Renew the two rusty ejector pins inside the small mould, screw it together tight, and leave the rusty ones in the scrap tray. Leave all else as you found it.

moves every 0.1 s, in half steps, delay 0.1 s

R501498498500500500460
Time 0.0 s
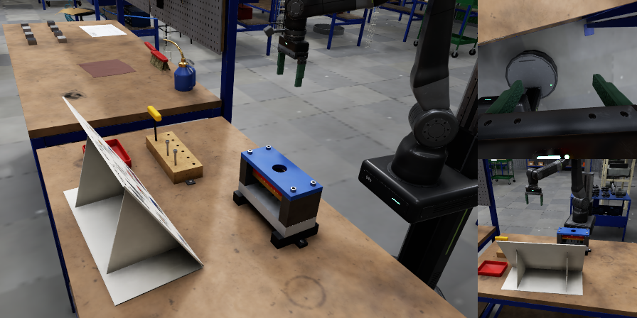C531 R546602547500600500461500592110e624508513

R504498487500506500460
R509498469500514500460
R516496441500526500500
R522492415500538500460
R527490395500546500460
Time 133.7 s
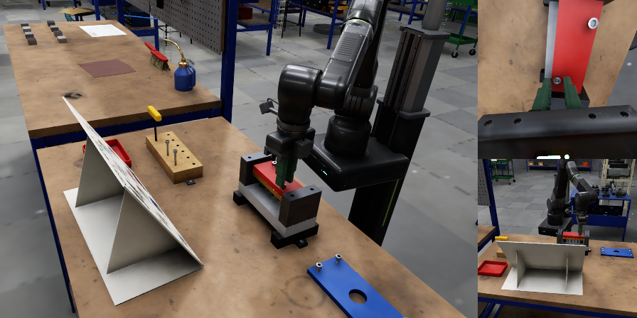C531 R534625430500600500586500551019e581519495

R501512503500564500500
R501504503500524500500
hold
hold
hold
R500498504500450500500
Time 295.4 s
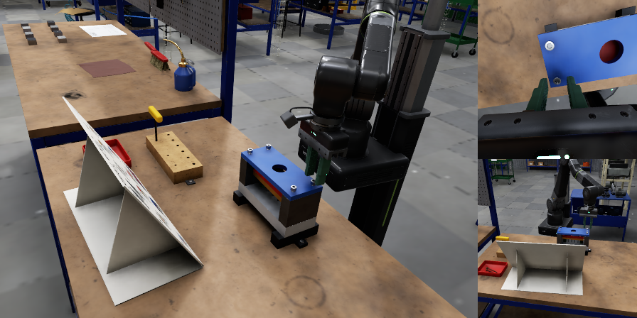C531 R549617426500600500468500595030e589515499

R501492503500600500500
R499496502498578499500
R499508502498544499500
R501518503500516500478
R501514503
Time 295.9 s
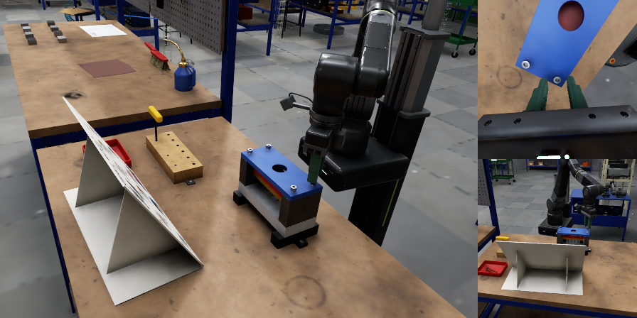C531 R549616426500600500544500590030e589515499

R501504503
hold
hold
hold
hold
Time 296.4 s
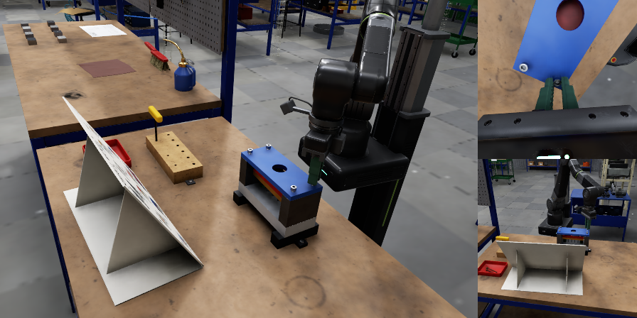C531 R549618426500600500545500589012e588516498

R501496503
hold
R501498503
R501502503
R501506503
R501510503
hold
hold
R501504503
R501500503500500500518
hold
R501498503
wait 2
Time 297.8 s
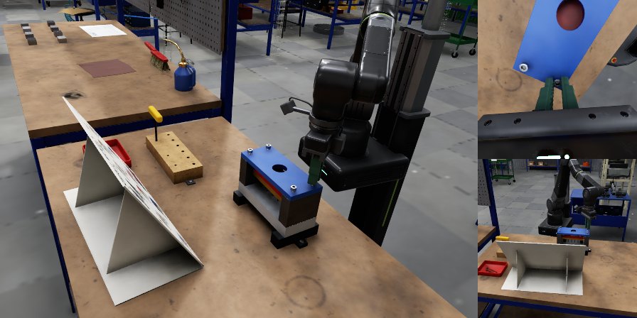C531 R549618426500600500545500589014e588516498

hold
hold
hold
R501496503500452500500
R501492503500404500500
R501490503500384500500
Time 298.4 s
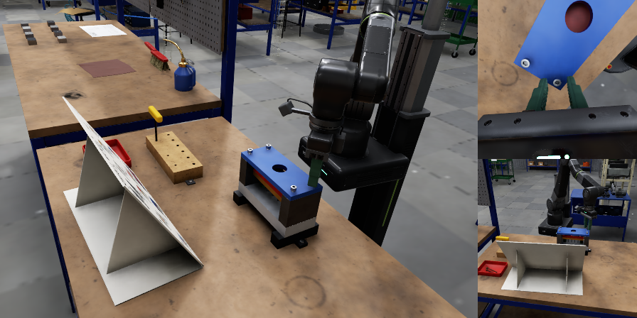C531 R549618426500600500523500597030e589516498

R501490503500382500500
R501492503500382500500
R501492503500384500500
R499492502500400500500
R499496502500422500500
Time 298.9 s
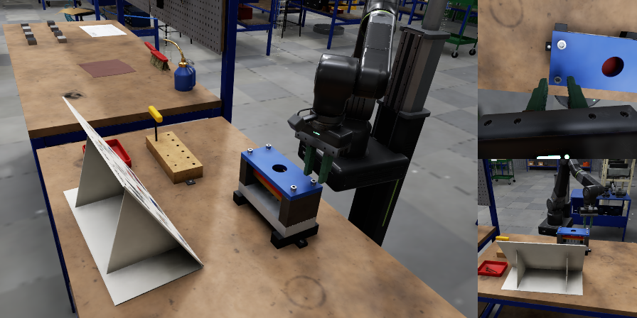C531 R550616426500600500427500568030e589515499

R501508503500456500500
R501518503500484500478
R501514503
hold
hold
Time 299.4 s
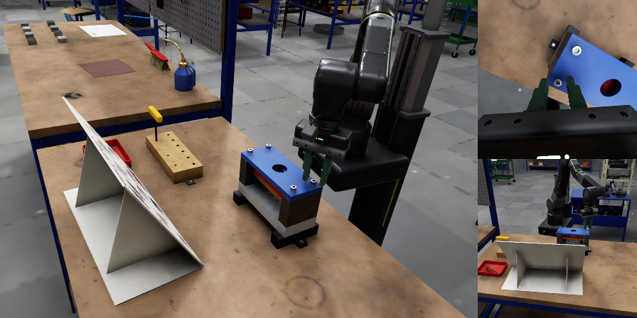C531 R549618426500600500411500545011e588516498

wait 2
R501498503500500500496
R501496503500500500504
R501494503
R501498503
R501502503
R501506503
R501508503
hold
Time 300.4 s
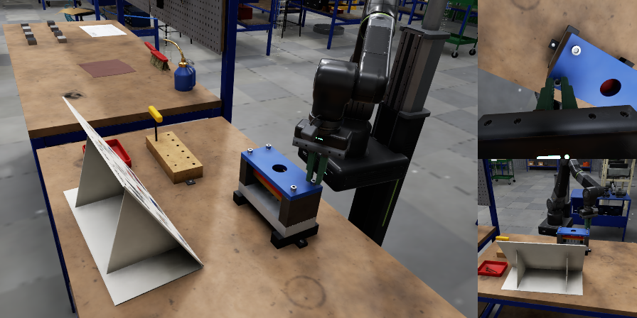C531 R549618426500600500411500545011e588516498

hold
R501504503
R501500503500500500519
hold
R501498503
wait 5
R499500502500452500500
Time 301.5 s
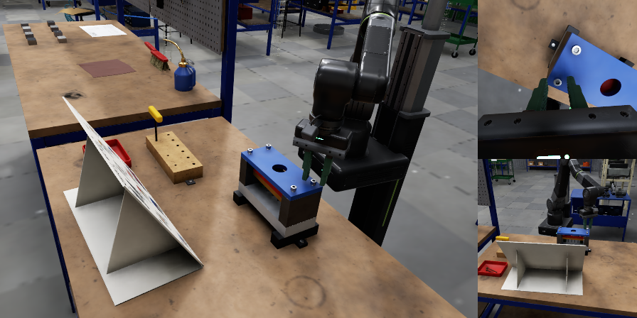C531 R550618426500600500411500545030e589516498

R499500502500402500500
R501502503500382500500
R501500503500380500500
R501500503500380500500
R499500502500380500500
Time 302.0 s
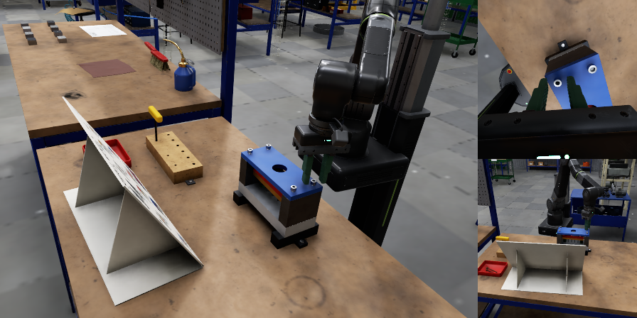C531 R549619426500600500409500459030e588516498

R501502503500380500500
R501500503500380500500
R501500503500380500500
R499500502498380499500
R500502500498380499500
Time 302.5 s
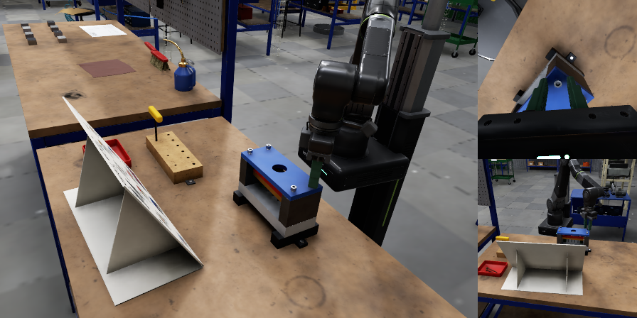C531 R549619426500600501485501401030e588516498

R501502503500380500500
R501500503499380502500
R501500503500388500478
R501500503500428500500
hold
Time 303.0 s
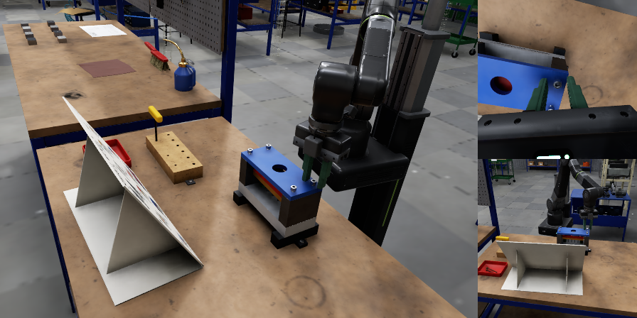C531 R549620426500600500580500440030e588516497

R501498503498496499500
hold
R501498503500500500500
hold
R501498503500500500495
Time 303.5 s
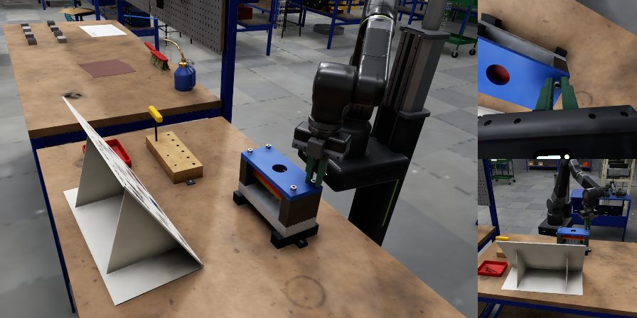C531 R549620426500600500587500450012e588516498

hold
hold
R501498503500550500500
R501498503500600500500
R501498503500620500500
R501498503500622500500
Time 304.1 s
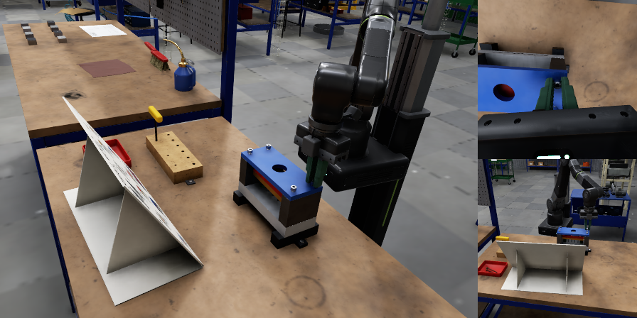C531 R550620426500600500546500411012e588516498

R501496503500622500500
R501496503500622500500
R501496503500622500500
R501496503500622500500
R501496503500622500500
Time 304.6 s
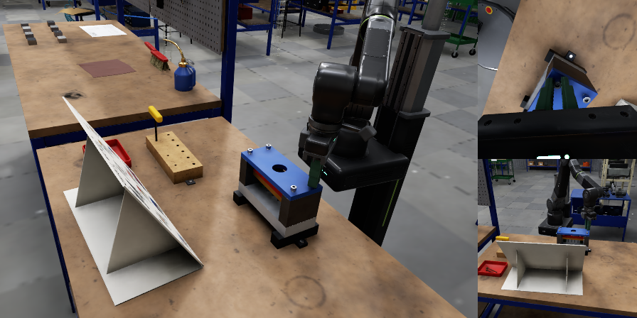C531 R550620426500600500449500414012e588516498

R500496504500622500500
R500496504500622500500
R500496504500622500500
R500496504500622500500
R500496504500622500500
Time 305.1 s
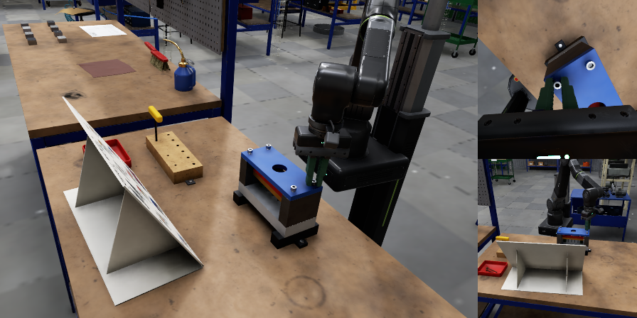C531 R549620426500600500400500508012e588516498

R503496504500624500500
R503496504500624500500
R503494504500622500500
R503494504501622498500
R503494504500622500500
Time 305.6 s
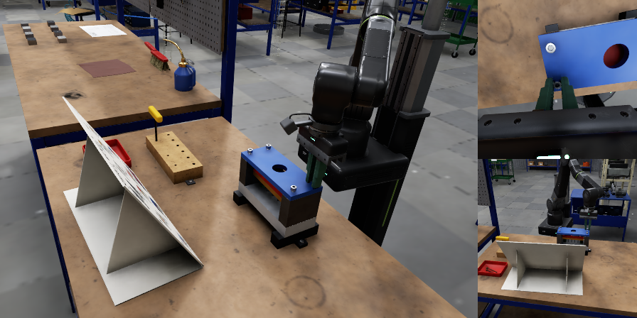C531 R549620426500600500465500594012e588516498

R503494504500622500500
R503494504498622499500
R501494503498622499500
R501494503500622500500
R501494503500622500500
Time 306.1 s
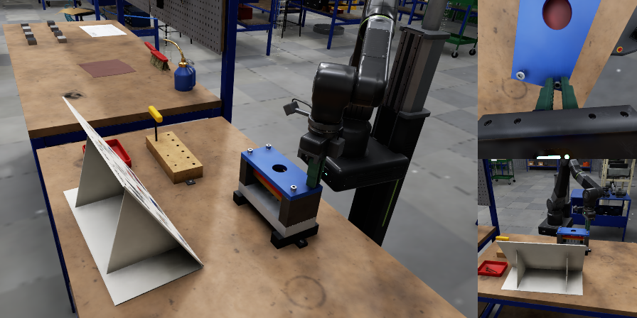C531 R549620426500600500569500572012e588516498

R501494503500622500500
R501494503500614500500
R501494503500572500500
R501494503500528500500
hold
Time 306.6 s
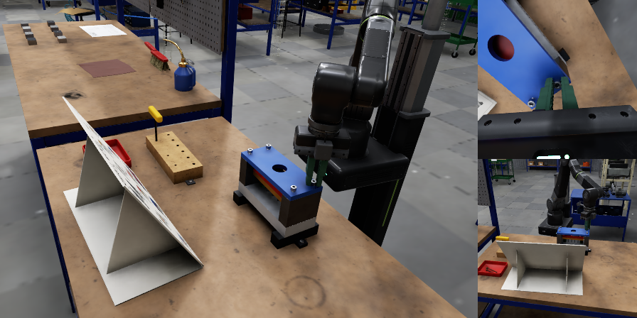C531 R549620426500600500600500493012e588516497

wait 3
R501492503
R501490503
hold
hold
R501490503499500502510
R501490503499500502507
hold
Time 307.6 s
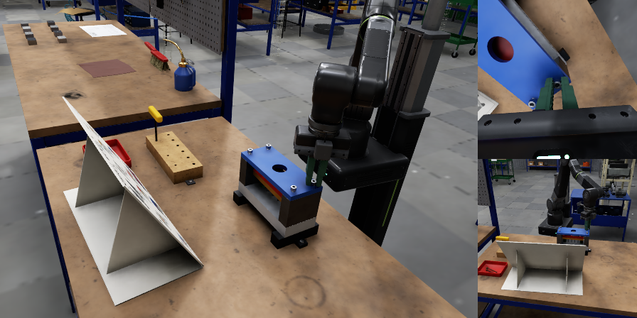C531 R549620426500600500600500492012e588516497

hold
hold
hold
R501500503500472500500
R501500503500426500500
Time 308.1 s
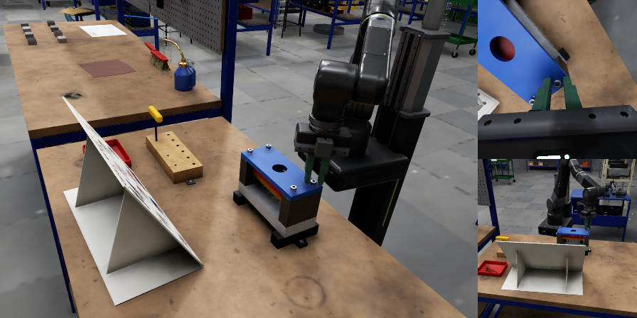C531 R549619426500600500600500494019e588516498

R501500503500392500500
R501500503501380498500
R501500503501378498500
R501498503500378500500
R501498503498378499500
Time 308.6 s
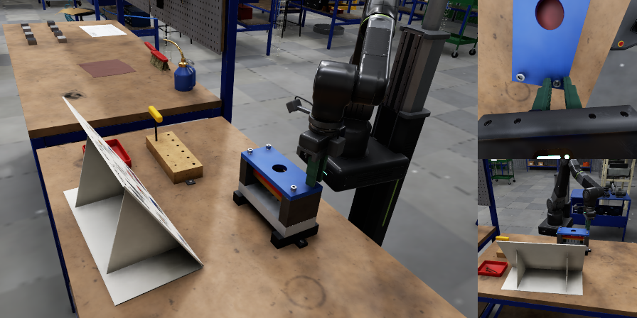C531 R550619426500600500549500587019e588516498

R501498503500378500500
R499498502500378500500
R501500503500376500500
R501500503500376500500
R501498503500378500500
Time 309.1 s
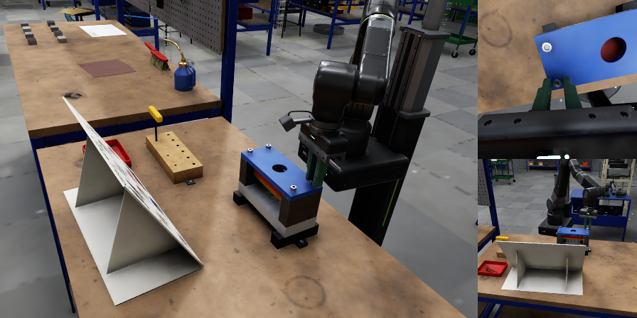C531 R550619426500600500442500582019e588516498

R499498502500378500500
R499498502500378500500
R501498503500378500500
R501498503500378500500
R501500503500378500500
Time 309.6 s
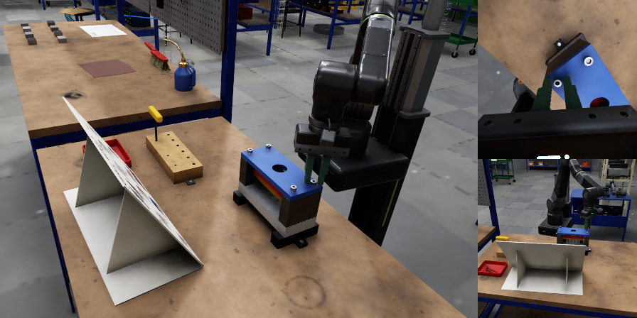C531 R550619426500600500400500495019e588516498

R501500503500378500500
R501498503500378500500
R499498502500378500500
R499498502500378500500
R501500503498378499500
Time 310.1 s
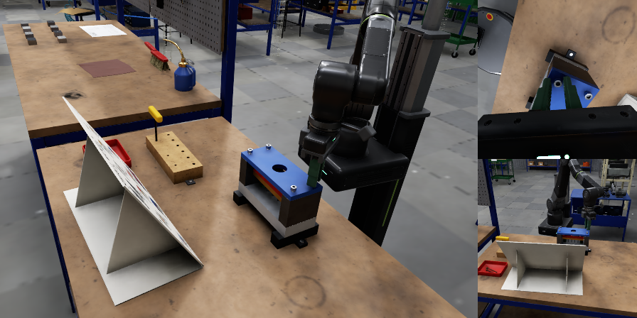C531 R549619426500600501461501408019e588516498

R501500503498378499500
R501498503500378500500
R499498502499378502500
R502498501500378500500
R501498503500404500489
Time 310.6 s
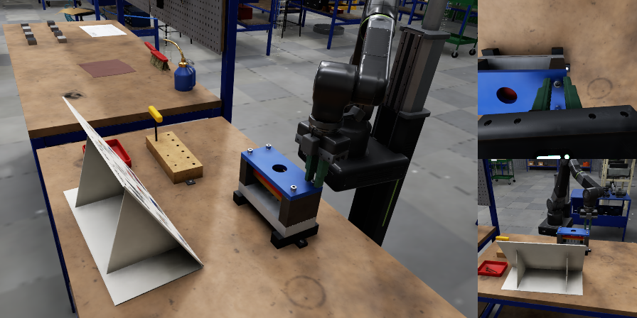C531 R550619426500600500574500433019e588516498

R501500503498452499500
hold
R499498502500500500500
hold
hold
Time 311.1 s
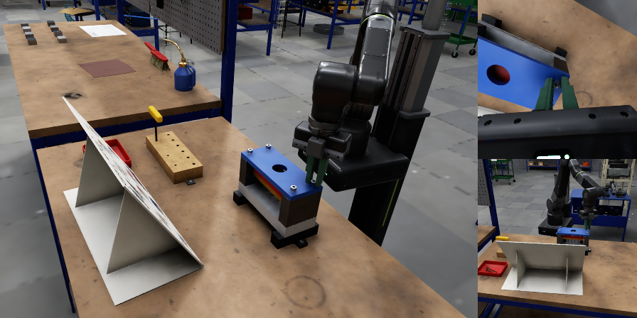C531 R550620426500600500587500450012e588516498

R501498503500526500500
R501498503500574500500
R499498502500610500500
R499498502500620500500
R499498502500622500500
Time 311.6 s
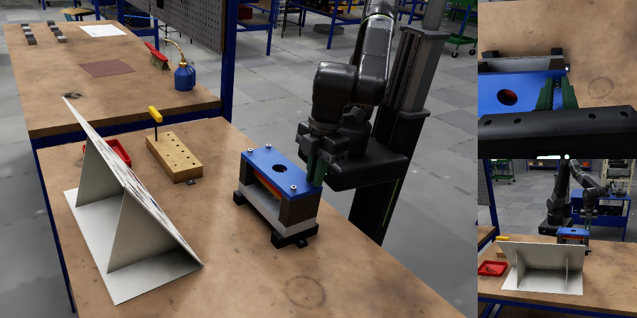C531 R550620426501600500545500411012e588516498

R499498502500622500500
R498498504502622501500
R500498504502622501500
R500498504502622501500
R500498504500622500500
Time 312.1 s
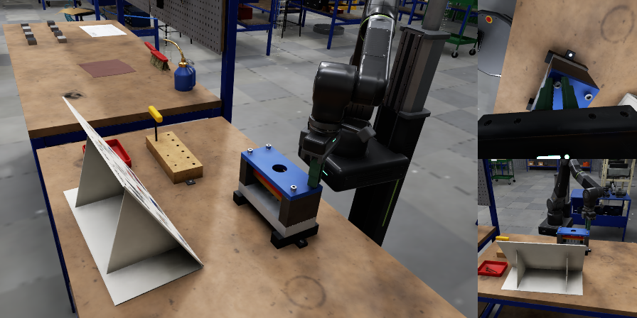C531 R550620426500600500431500427012e588516498

R500498504500622500500
R500498504500622500500
R502498505503622499500
R502498505501624498500
R502498505501624498500
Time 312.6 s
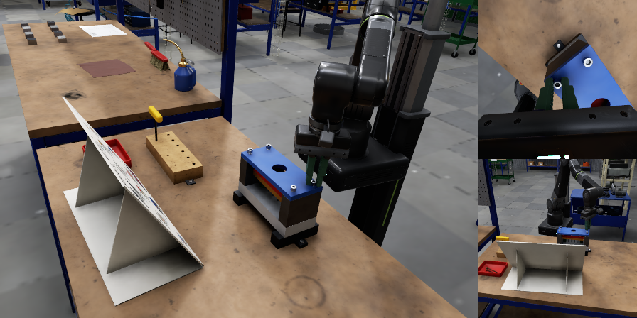C531 R549620426500600500402500520012e588516498

R502498505500622500500
R502498505501622498500
R504498506501622498500
R504498506501622498500
R504498504500622500500
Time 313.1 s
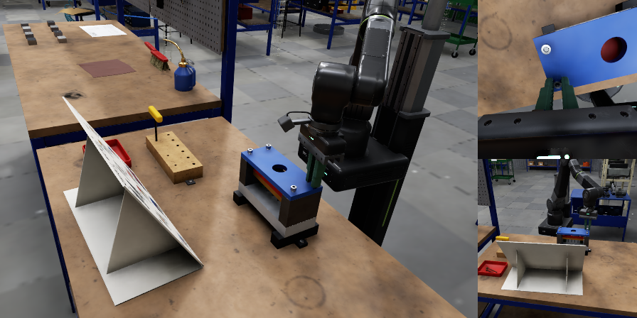C531 R549620426500600500476500597012e588516498

R504498504500622500500
R503498504500622500500
R503498504501622498500
R504498502500622500500
R504498502500622500500
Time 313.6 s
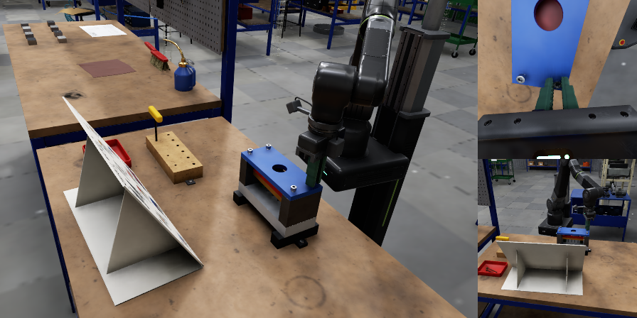C531 R549620426500600500577500564012e588516498

R504498502498622499500
R502498501498596499510
R502498501500548500507
hold
hold
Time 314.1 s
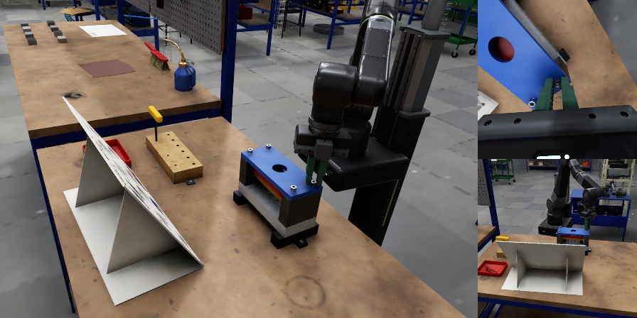C531 R549620426500600501600500492012e588516497

hold
hold
hold
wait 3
R501502503
hold
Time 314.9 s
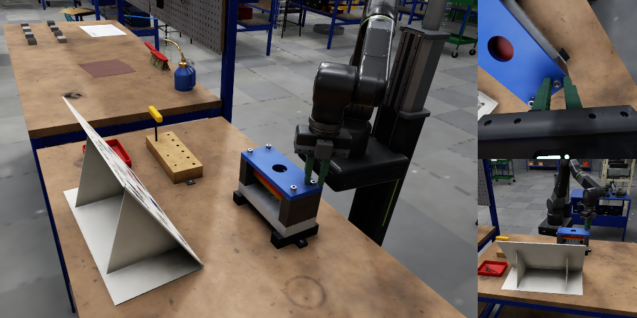C531 R550620426500600500600500493019e588516497

hold
hold
R499500502498450499500
R499498502498400499500
R500498504500380500500
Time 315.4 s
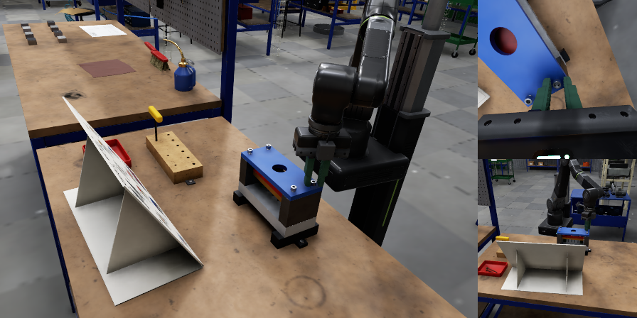C531 R549620426500600500599500517019e588516497

R501498503500378500500
R501498503500378500500
R501498503500378500500
R501498503500378500500
R499500502500378500500
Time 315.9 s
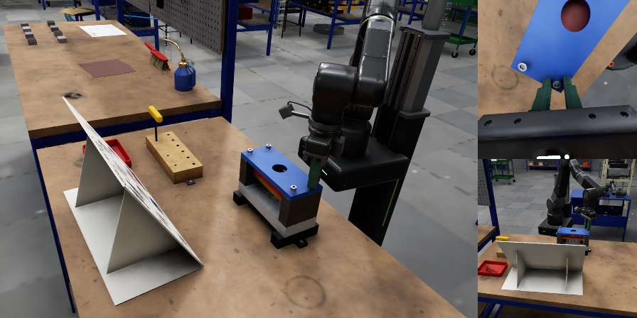C531 R550620426500600500528500596019e588516497

R499500502500378500500
R501498503500378500500
R501498503500378500500
R501498503500378500500
R501498503500378500500
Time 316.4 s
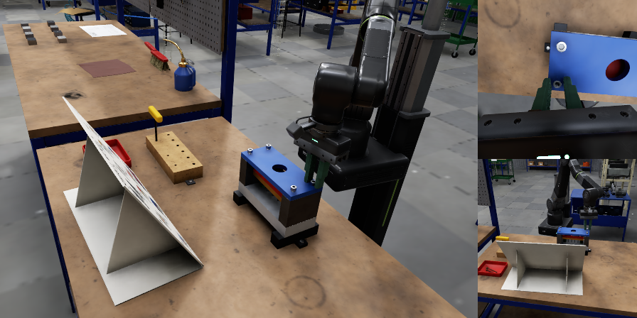C531 R549620426500600500426500567019e588516497

R501498503500378500500
R501498503500378500500
R499498502500378500500
R499498502500378500500
R501498503500378500500
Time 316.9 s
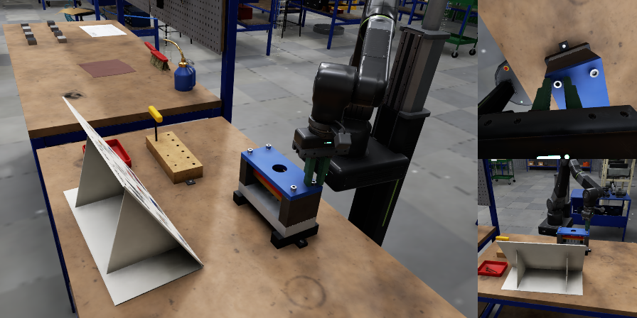C531 R549620426500600500407500462019e588516497

R501500503500378500500
R501500503500378500500
R499498502500378500500
R501498503500378500500
R501498503500378500500
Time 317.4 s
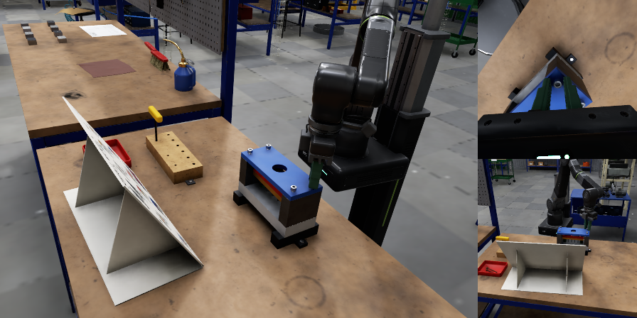C531 R549620426500600500494500400019e588516497

R501498503498378499500
R499498502498378499500
R499498502500386500489
R501498503500426500500
hold
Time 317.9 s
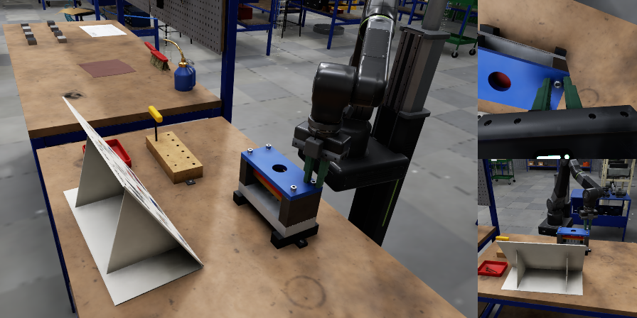C531 R549620426500600500584500446019e588516497

hold
hold
hold
R499498502500508500500
R499500502500550500495
R499500502499594502500
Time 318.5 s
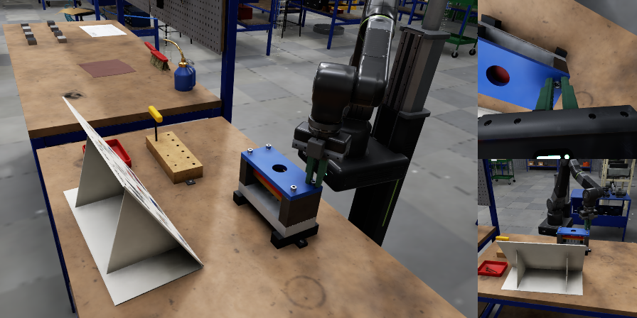C531 R550620426500600500586500448012e588516497

R499500502499618502500
R499500502500622500500
R499500502500622500500
R498500504500622500500
R498500504500622500500
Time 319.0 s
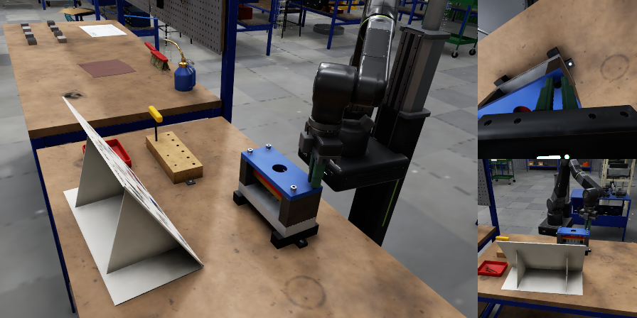C531 R550620426500600500502500400012e588516497

R498500504500622500500
R500500504500622500500
R500500504500622500500
R500500504503622499500
R500500504503622499500
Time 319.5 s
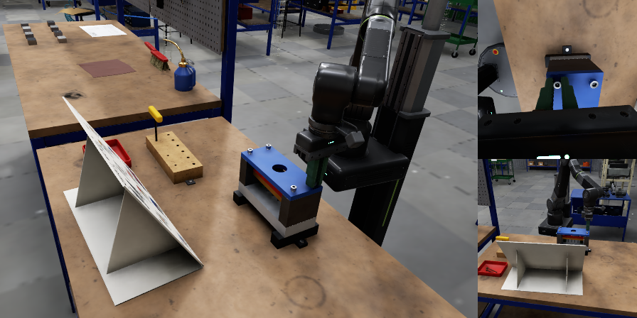C531 R550620426500600499411500454012e588516498

R500500504500622500500
R502500505500622500500
R502500505500622500500
R502500505501622498500
R502500505501622498500
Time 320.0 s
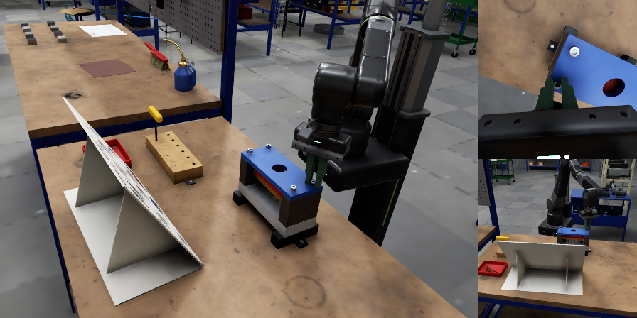C531 R549620426499600500420500560012e588516497

R502500505501622498500
R502500505500622500500
R503500504500624500500
R503500504500622500500
R503500504500622500500
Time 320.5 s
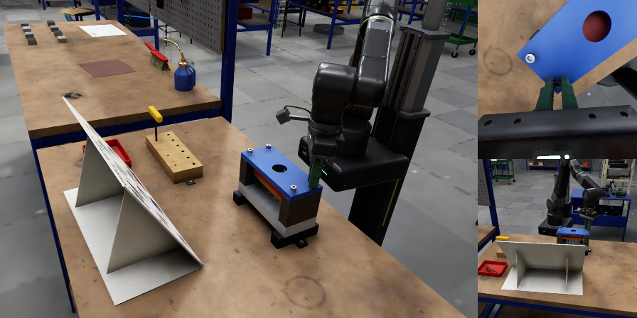C531 R549620426500600500520500598012e588516497

R503500504500622500500
R503500504500622500500
R504500502500622500500
R502500501498614499510
R502500501498572499508
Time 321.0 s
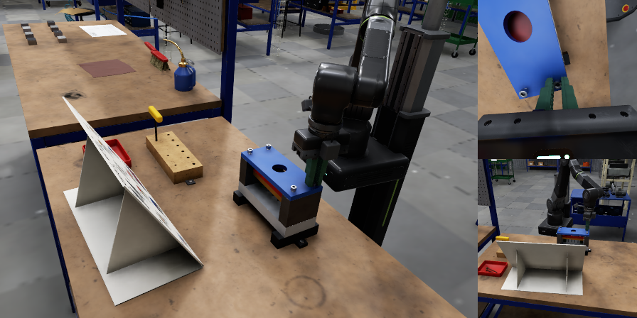C531 R549620426500600500599500514012e588516497

R501500503500528500500
hold
hold
hold
hold
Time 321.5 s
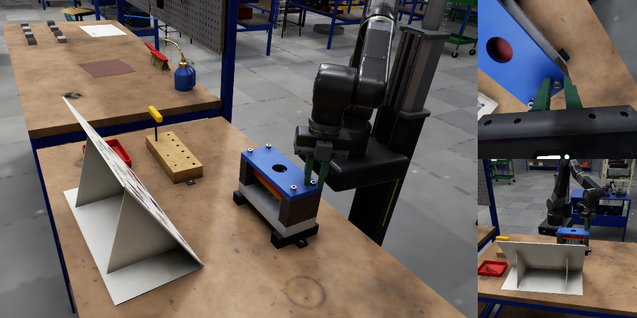C531 R550621426500600500600500492020e588516497

hold
R500492500500450500500
R500486500500400500500
R501484503498380499500
R501484503498380499504
R499484502500380500500
